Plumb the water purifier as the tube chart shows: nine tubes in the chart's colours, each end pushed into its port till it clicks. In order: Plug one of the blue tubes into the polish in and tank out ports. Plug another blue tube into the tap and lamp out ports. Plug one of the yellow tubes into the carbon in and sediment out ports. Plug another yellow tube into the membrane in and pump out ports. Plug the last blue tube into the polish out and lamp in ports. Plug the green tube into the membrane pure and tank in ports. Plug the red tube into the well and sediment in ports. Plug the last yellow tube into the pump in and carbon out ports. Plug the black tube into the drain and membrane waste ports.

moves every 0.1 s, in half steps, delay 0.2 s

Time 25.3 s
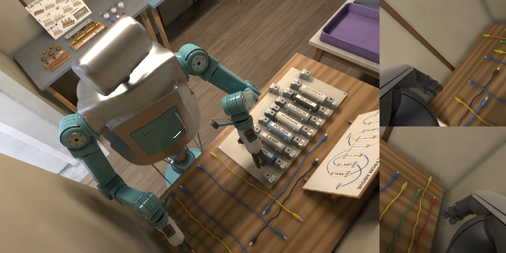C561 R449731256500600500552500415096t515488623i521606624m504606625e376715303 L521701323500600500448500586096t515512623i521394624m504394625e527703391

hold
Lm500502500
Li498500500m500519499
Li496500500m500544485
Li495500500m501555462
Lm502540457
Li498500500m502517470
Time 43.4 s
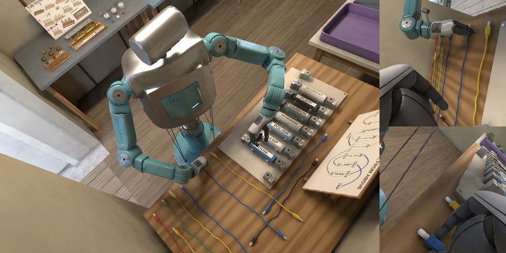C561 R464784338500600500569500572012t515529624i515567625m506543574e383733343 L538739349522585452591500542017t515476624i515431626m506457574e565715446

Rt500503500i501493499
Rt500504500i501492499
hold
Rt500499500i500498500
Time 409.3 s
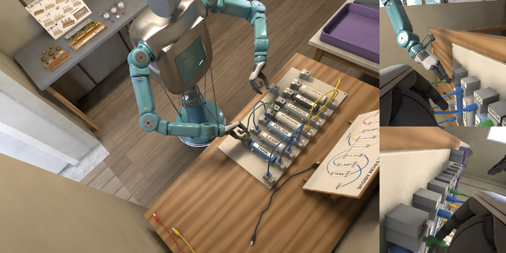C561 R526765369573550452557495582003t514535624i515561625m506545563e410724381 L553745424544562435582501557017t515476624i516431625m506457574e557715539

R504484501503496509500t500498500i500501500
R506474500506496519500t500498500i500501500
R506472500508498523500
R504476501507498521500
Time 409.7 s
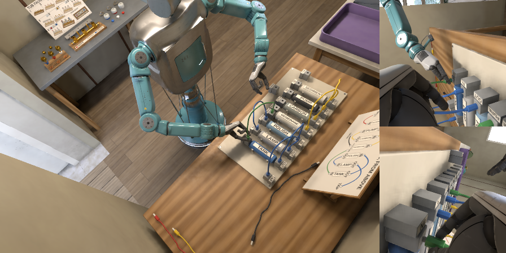C561 R526764369572552454556496583006t514533624i515563626m506545563e411722380 L553745424544562435582501557017t515476624i516431625m506457574e557715539

R502486499504498513500t501499500m500500502
Rt501498500m500499507e506486494
R500500500m500499505
Rm500498505
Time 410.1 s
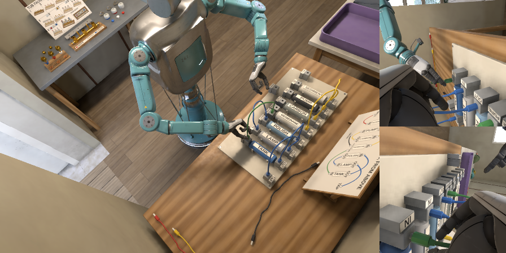C561 R527760369564564458555500584008t514531624i515564626m506545563e415715376 L553745424544562435582501557017t515476624i516431625m506457574e557715539

Rm500498504 L500500500
hold
Rm500500502
Rt500502500i500496500m500502503
Rt500504500i500494500
hold
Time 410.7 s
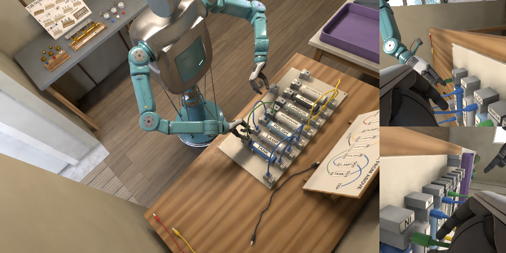C561 R527760369564564458555500584008t515530624i515564626m506542572e415714375 L553745424544562435582501557017t515476624i516431625m506457574e557715539

Rt500504501i501494500
Rt500503500i501494500
Rt500504500i501494500
Rt500505500i501495499
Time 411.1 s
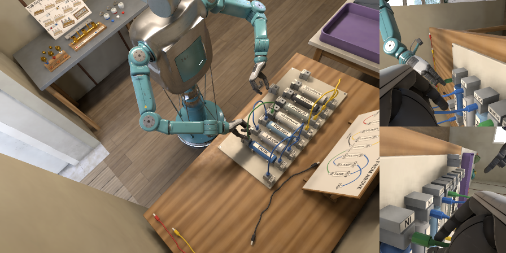C561 R527760369564564458555500584003t515533624i516558626m506543574e415714375 L553745424544562435582501557017t515476624i516431625m506457574e557715539

Rt500502500
Rt500507498i501491497m500500499
Rt501511496i502487496m500500497
hold
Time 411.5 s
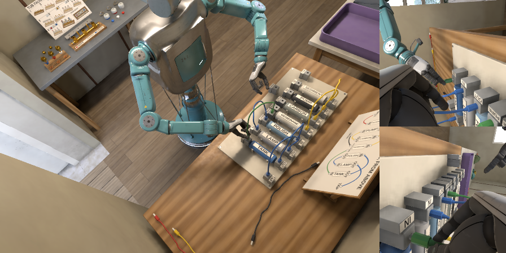C561 R527760369564564458555500584000t515536625i517555626m506544574e415714375 L553745424544562435582501557017t515476624i516431625m506457574e557715539

Rm500500497
Rt501512497i502488496m500500497
R497504499t501512496m500500497
R497508499i502487495m500500497
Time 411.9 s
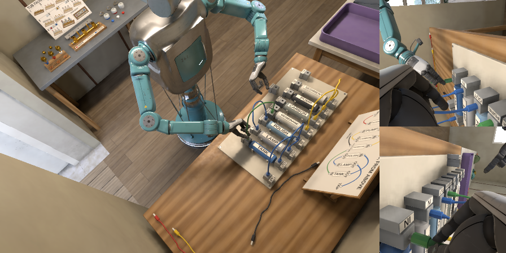C561 R527760369564564458555500584000t515536625i517552626m506544571e415714375 L553745424544562435582501557017t515476624i516431625m506457574e557715539

R495516497t501513496m500500497
R494522496m500500497
R492528496m500500497
R491532497
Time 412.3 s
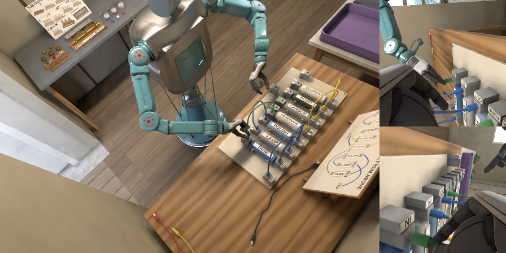C561 R527760369565563458555500584000t515536625i517553626m506544567e415714376 L553745424544562435582501557017t515476624i516431625m506457574e557715539

R491536497m500501498
R490538495
R491538497
R491538497
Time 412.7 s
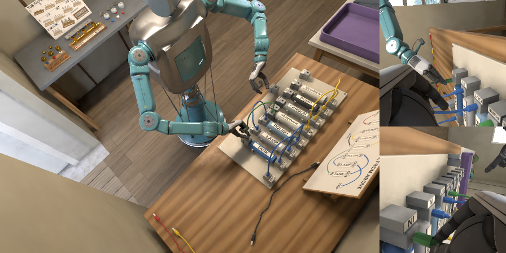C561 R526761369566562457555499584000t513538624i517555626m506544564e414715376 L553745425544562435582501557017t515476624i516431625m506457574e557715539

R491538497
hold
hold
R491528497t504509497 L501500497499498504500
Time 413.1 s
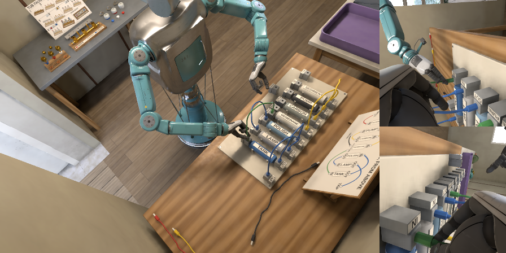C561 R526762369566562458555499584000t512539624i516556627m506545563e414716377 L553745425544562435582501557017t515476624i516431625m506457574e557715539

R491526497t503503498i501492497m500500502 L499500496500492506500
R493520498499500504500t503493500i500505499m500500506 L495500497501486510500
R496512499t503486501i499516500m500497508 L493498498501480515500
R493504504501500502500t502486501i499513499m500499508 L491498499500474519500
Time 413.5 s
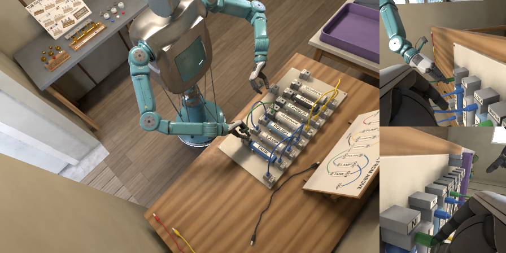C561 R526763369566562458555499584000t512538624i516556627m506545564e414716377 L553745425544563436581503559017t515476624i516431625m506457574e556716539

R491490509499500498500i500510498 L489496499501470521500
R480476517t500497500i500502499m500500502 L490496501501468521500
R468470523m500500501 L490498501501468521500
R456464525 L490498501501468521500
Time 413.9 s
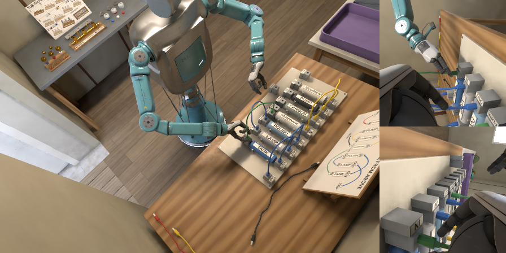C561 R525763369565563457555499583017t515525624i515570625m507543573e413716376 L551745425546569445568512573017t515476624i516431625m506457574e553721538

R446458527i500499500 L490498501501468521500
R440452522503500501500 L490498501501470521500
R437446513503502503500 L490498501501470521500
R437450502507506508500 L490498501501468521500
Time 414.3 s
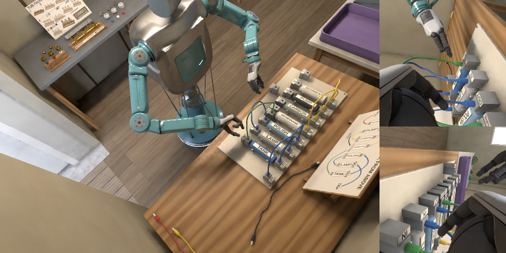C561 R516755375566562457555499583018t515524624i515570625m507543574e402711374 L549745425546577456546521586017t515476624i516431625m506457574e547729536

R439458493511510515500 L489496499501468521500
R437466487515514520500 L491498499501470521500
R436472485518516523500 L492498501501470521500
R443478487518516523500 L491498503501468521500
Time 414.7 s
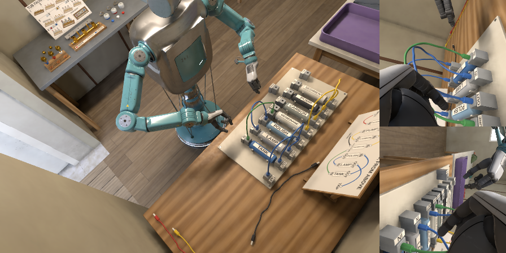C561 R502745376560568458559499581018t515524624i515570625m507543574e390704373 L547744426542585467521526594017t515476624i516431625m506457574e542735531

R453482491515514520500 L492498501501468521500
R466488492511510515500 L494498500500472519500
R477492495508506510500 L494498502501476516500
R489498497504504505500 L496498501502484512500
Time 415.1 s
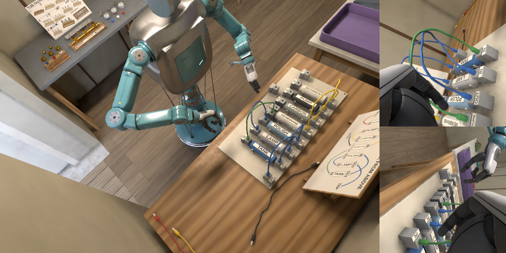C561 R489740373543581461568500573018t515524624i515570625m507543574e383696373 L545744427534591476494528596017t515476624i516431625m506457574e536740525

L497500499500490506500
L500500500
L498500501501498502500
hold
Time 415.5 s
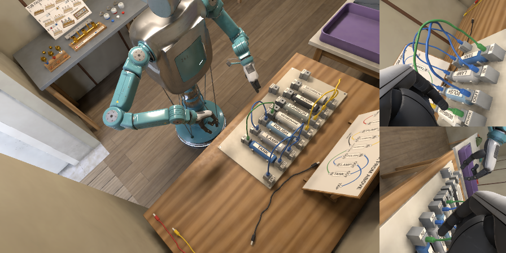C561 R485739373538585462570500571018t515524624i515570625m507543574e381695373 L544744427528594481479526594017t515476624i516431625m506457574e532742521

hold
B500499499
B501496492
B503490480
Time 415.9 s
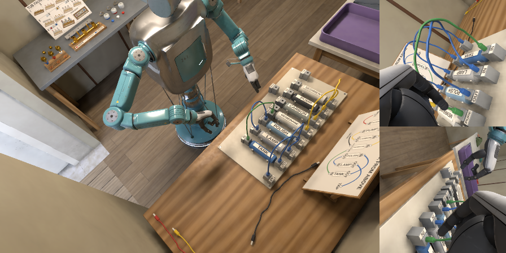C561 R485739373538585462570500571018t515524624i515570625m507543574e381695373 L544744427528594481478525594017t515476624i516431625m506457574e532742521

B506483466
B507477454
B508472444
B509468436
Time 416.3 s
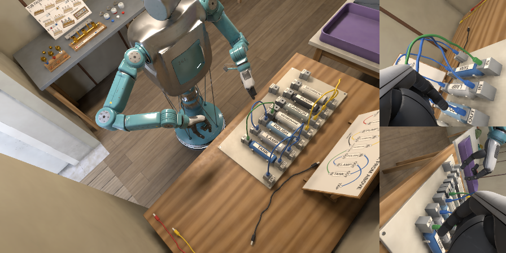C561 R473739364535585459576501565018t515524624i515570625m507543574e372695373 L536744414526594479485526596017t515476624i516431625m506457574e532742511

B510465431
B510465429
B509466430
R501498502 L501500502 B509468435
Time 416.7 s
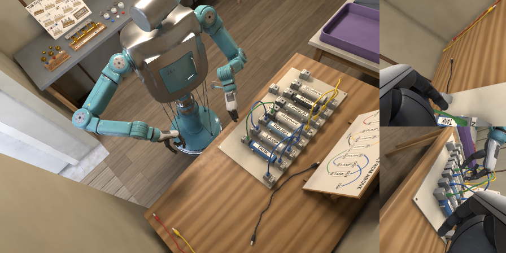C561 R439739347526585453587500549018t515524624i515570625m507543574e342695376 L510744383521594474505525597017t515476624i516431625m506457574e526742481

B508471442
B507476451
B505482463
B504488477
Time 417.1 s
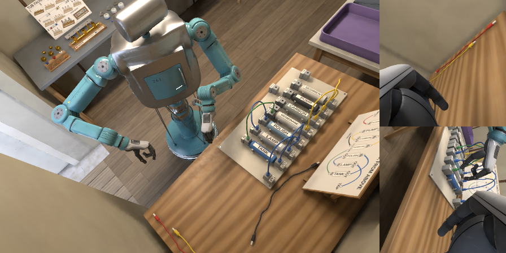C561 R406739339517585450595500533018t515524624i515570625m507543574e313695385 L482744362517594471522525594017t515476624i516431625m506457574e514742451

B502495490
B503497492
B507494482
B513488467
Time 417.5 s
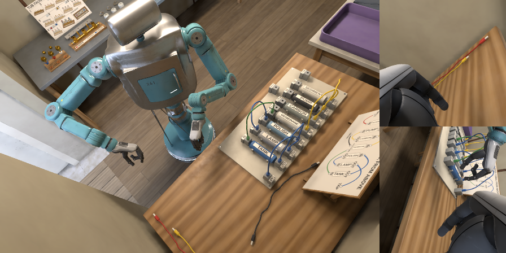C561 R390739336513585448597500525018t515524624i515570625m507543574e301695390 L468744353514594470529525592017t515476624i516431625m506457574e507742440

B519482453
B523477443
B525474436
B526472431
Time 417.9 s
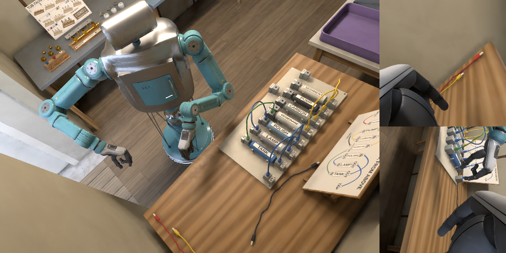C561 R372739332507585447599500513018t515524624i515570625m507543574e292695395 L451744340510594468540526588017t515476624i516431625m506457574e501742425

B527472429
B526473431
B524474436
B522477444
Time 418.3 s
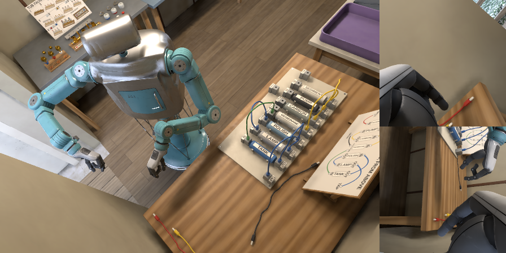C561 R339739330497585447600500495018t515524624i515570625m507543574e270695409 L419744323504594467556525579017t515476624i516431625m506457574e481742394

B518482454
B513488466
B508493480
hold
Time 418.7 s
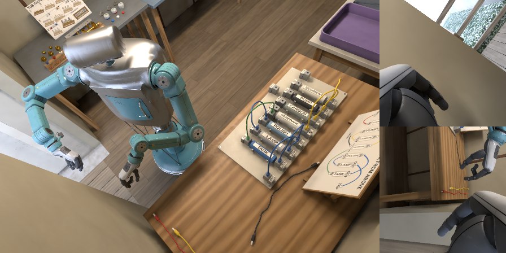C561 R309739334488585448597500477018t515524624i515570625m507543574e255695423 L386744312499594467569525568017t515476624i516431625m506457574e460742371

hold
hold
hold
hold
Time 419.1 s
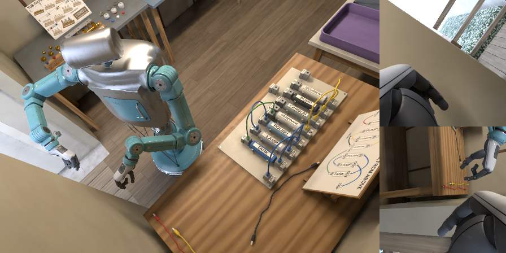C561 R304739335486585449596500474018t515524624i515570625m507543574e253695426 L380744311497594466571525566017t515476624i516431625m506457574e456742367

hold
hold
L508502491502500499500
L515504482504500501500
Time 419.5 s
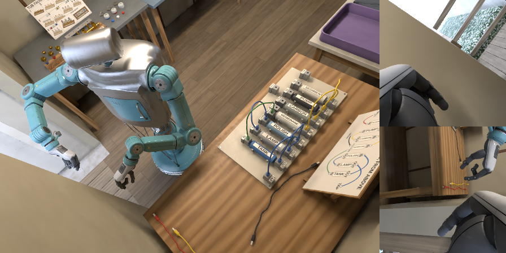C561 R304739335486585449596500474018t515524624i515570625m507543574e253695426 L380744311497594466571526565017t515476624i516431625m506457574e456742367

L528506465508500499500
L543508452512500498500
L553512438515500499500
L558516432516500499500
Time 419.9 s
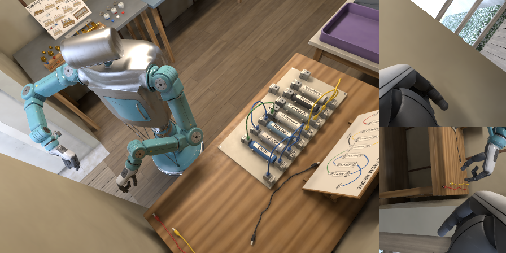C561 R304739335486585449596500474018t515524624i515570625m507543574e253695426 L384745306498596471571522567017t515476624i516431625m506457574e458740366

L559522432518498498500
L556530435518498498500
L550546441518500498500
L544556448516500499500
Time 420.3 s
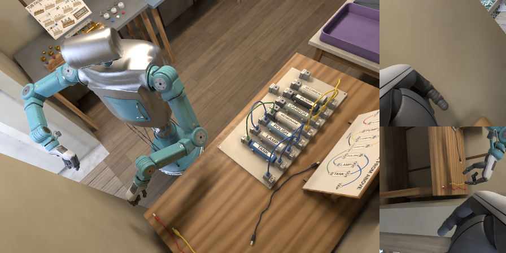C561 R304739335486585449596500474018t515524624i515570625m507543574e253695426 L397749292499599484571512569017t515476624i516431625m506457574e463735360

L536558456515498499500
L530556465513500500500
L520542477510500499500
L512526485
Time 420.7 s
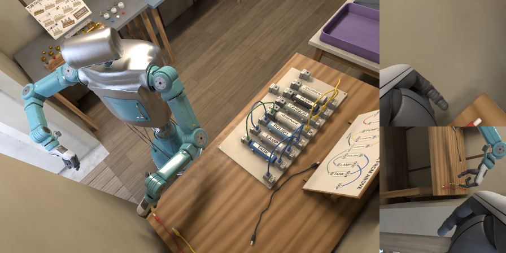C561 R304739335486585449596500474018t515524624i515570625m507543574e253695426 L405761282500600496571503570017t515476624i516431625m506457574e464731357

L504512494502500499500
hold
hold
L500500500
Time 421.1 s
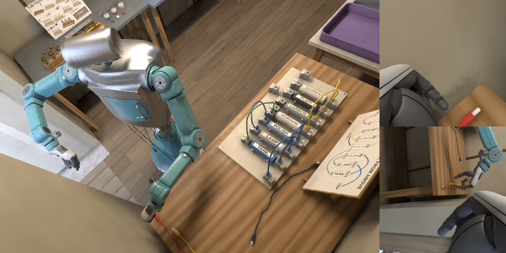C561 R304739335486585449596500474018t515524624i515570625m507543574e253695426 L408766279500600500571500570017t515476624i516431625m506457574e463730355

hold
L502500499
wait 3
L497508499
L494518496
L491532491
L487542487
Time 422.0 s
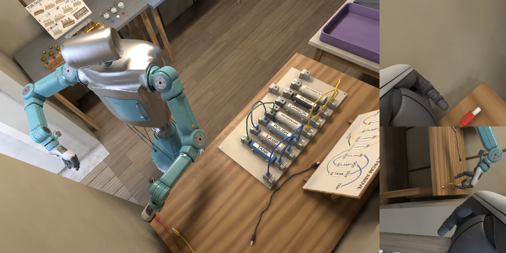C561 R304739335486585449596500474018t515524624i515570625m507543574e253695426 L408766279500600500571500570017t515476624i516431625m506457574e463730355

L485548488
L489548491500498500500
L492544494
L497536497
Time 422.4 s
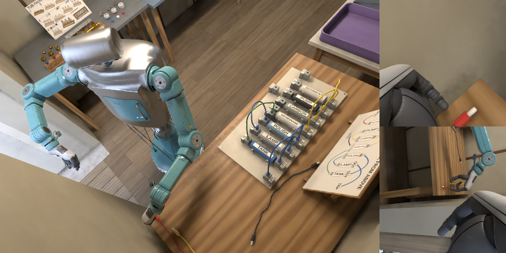C561 R304739335486585449596500474018t515524624i515570625m507543574e253695426 L405775277500600500571500570017t515476624i516431625m506457574e458731355

L500524500
L500516500
L500508500
hold
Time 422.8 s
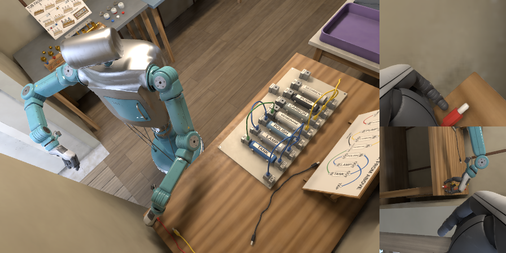C561 R304739335486585449596500474018t515524624i515570625m507543574e253695426 L404783276500600500571500571017t515476624i516431625m506457574e456733355

hold
Lt500495500i500505500
L501504502
Lt500495500i500505500
L501504502t500496500i500506500
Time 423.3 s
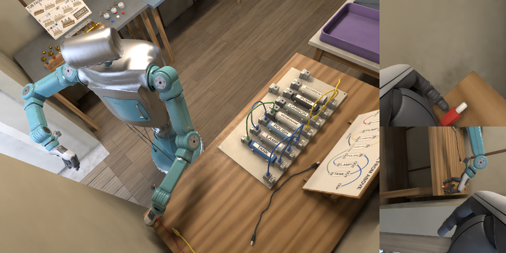C561 R303739335486585449596500474018t515524624i515570625m507543574e253695426 L404784276500600500571500571014t515473624i515432626m506457574e455733355

Lt500496500i500506500
Lt500496500i501507500
Lt500496500i501508499
Lt500496500i501508499
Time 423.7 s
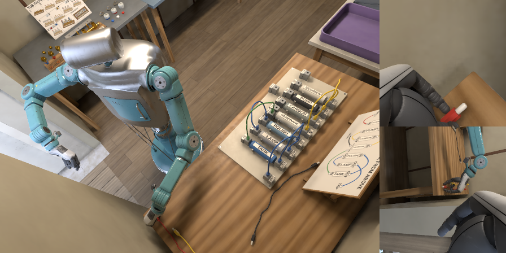C561 R303739335486585449596500474018t515524624i515570625m507543574e253695426 L404783276500600500571501571007t515468624i515437626m506457574e455733355

Lt500497499i501506498
L503504501t501490497i502512496m500500498
L503498501t501484494i503517493m500500497
L501486502t502482493i503518493m500500497
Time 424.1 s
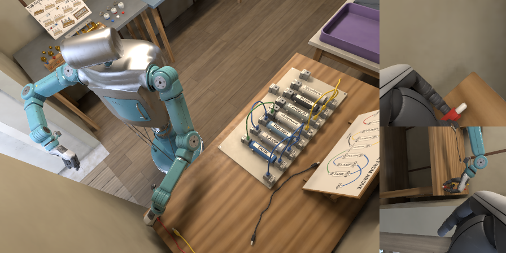C561 R303739335486585449596500474018t515524624i515570625m507543574e253695426 L404783276500600500571500571004t515467625i516440626m506457574e455733355

L499468503m500500497
L497450503496502501500m500500497
L496436508492510501500m500500497
L497428511489516499500t502483495m500500497
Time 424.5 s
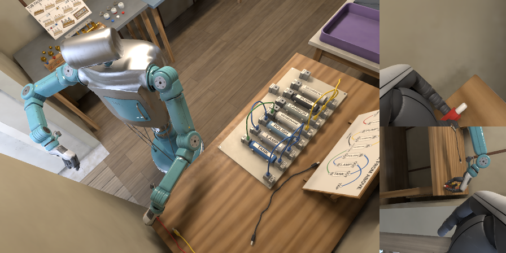C561 R304739335486585449596500474018t515524624i515570625m507543574e253695426 L404779277500600500571500571003t515466624i516441625m506456570e456732355

L496424514483522499500
L497424516479528501500t502482494i503517494m500500497
L496426518479530501500
L496426520479532501500m500500497
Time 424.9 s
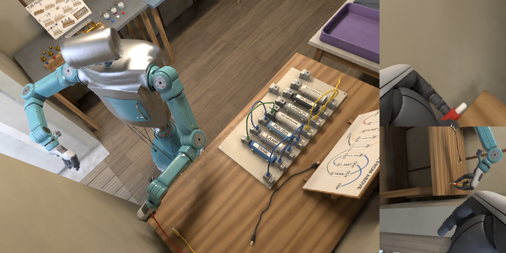C561 R304739335486585449596500474018t515524624i515570625m507543574e253695426 L403765278500600491578506563003t516466624i516442625m506456567e462731355

L495428523477532501500
L494430525477530501500
L493432530477530501500m500499498
L492432532477532501500
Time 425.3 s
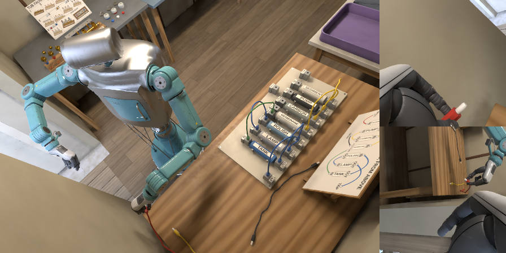C561 R304739335486585449596500474018t515524624i515570625m507543574e253695426 L402749282495597475590515541003t516466624i516441626m507456564e469728356

L492432534477532501500
L492432532477530501500
L492434532477530499500
L492434532477532499500
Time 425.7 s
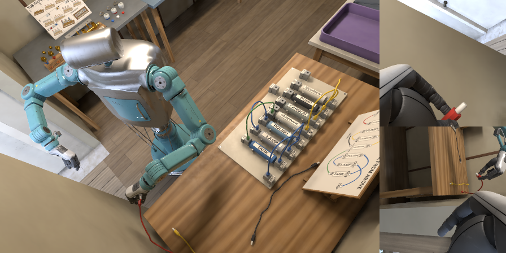C561 R304739335486585449596500474018t515524624i515570625m507543574e253695426 L400734289487591460596521516003t516466624i516441626m507455562e475725356

L494432532477532501500e508484493
L494432532477532501500
L492434532477530501500
L492434532479530501500
